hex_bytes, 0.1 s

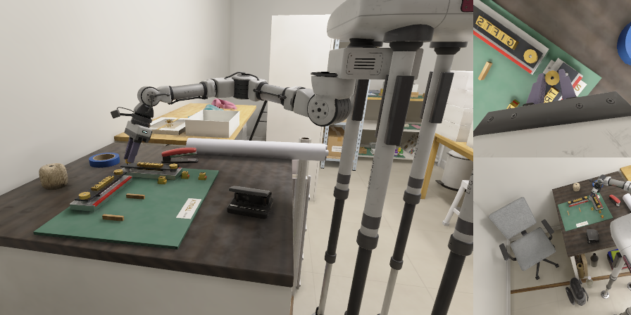R -369 328 921, -32 92 -24, -62 -1 78, 26. Base. Camera 404, 0 33 94, 100 -1 0

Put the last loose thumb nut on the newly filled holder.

7F185980781B7F97B5FFF800800800
